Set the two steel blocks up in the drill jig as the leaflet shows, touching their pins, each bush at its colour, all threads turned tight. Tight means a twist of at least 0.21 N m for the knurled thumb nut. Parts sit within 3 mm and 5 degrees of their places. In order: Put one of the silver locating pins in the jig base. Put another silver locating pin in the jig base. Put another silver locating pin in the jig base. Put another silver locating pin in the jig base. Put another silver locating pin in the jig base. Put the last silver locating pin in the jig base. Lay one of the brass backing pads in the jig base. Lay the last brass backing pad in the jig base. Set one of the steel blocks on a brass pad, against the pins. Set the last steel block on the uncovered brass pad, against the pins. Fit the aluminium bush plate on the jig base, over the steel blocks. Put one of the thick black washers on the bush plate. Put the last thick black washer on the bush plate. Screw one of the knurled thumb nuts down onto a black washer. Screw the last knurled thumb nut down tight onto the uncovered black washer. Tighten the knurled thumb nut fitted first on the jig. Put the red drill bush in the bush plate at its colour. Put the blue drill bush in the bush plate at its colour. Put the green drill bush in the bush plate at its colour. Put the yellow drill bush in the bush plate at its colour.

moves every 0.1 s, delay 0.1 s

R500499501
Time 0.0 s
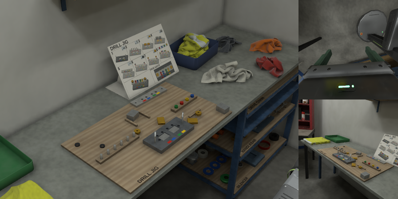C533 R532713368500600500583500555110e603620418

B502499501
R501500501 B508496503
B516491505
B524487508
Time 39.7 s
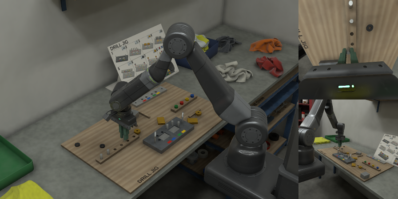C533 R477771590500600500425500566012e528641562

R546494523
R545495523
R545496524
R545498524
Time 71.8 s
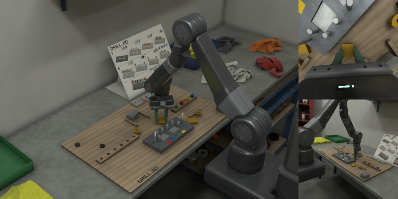C533 R513785637500600500401500487034e537647596

R503479496500510500500
R508467488500521500500
R515464478500530500500
R523473468501534500500
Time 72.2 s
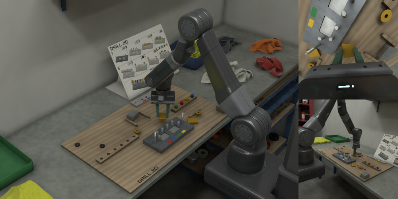C533 R517773632500600500402500518034e545638588

R527485462500534500500
R525495464500533500500
R519503472500528500500
R511508484499516500500
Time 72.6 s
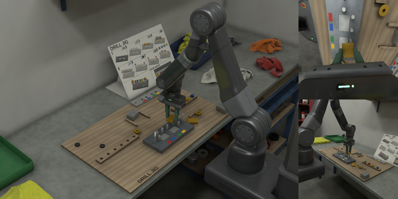C533 R526770619500600501418500558034e551631580

R505509494499507500500
R502505498
hold
hold
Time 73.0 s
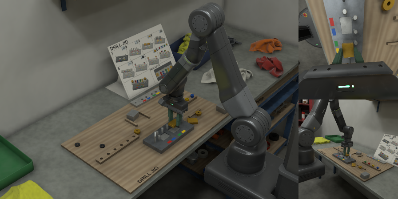C533 R528773616500600500425500566034e550632580

hold
R501501500
R501505500
R501509500
R501512500
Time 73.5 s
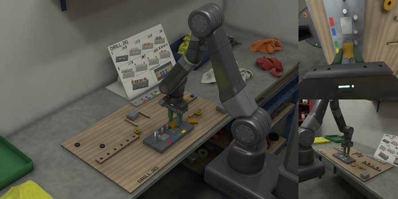C533 R528774616500600500425500566034e549632580

R501512499
R500510499
R501508499
R501505500
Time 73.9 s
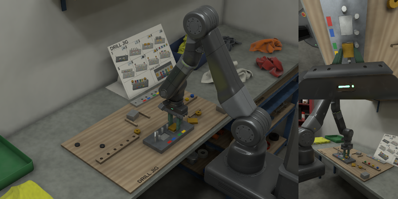C533 R528780616500600500425500566034e545636584

R501502500
hold
hold
R500500499500500500510
R500500499500500500509
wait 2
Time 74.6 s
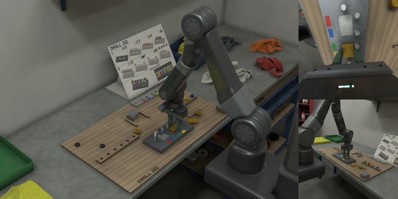C533 R528781616500600500425500566034e544637584

hold
hold
R501500500
hold
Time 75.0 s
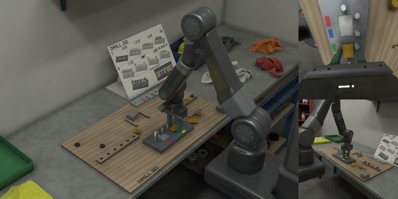C533 R528781616500600500425500566043e544637584

R501495500
R501488499
R503478501500503500500
R505466504500509500500
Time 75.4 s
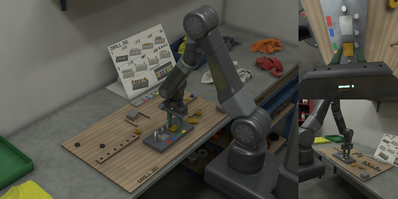C533 R528776616500600500426500567043e548634582

R512461511500514500500
R522465519500518500500
R530477526500521500500
R534491530500522500500
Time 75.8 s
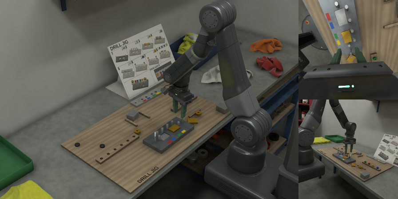C533 R537762624500600500446500584043e562627579

R534506530500522499500
R531521527500521499500
R523530520501521499500
R513533512501521500500
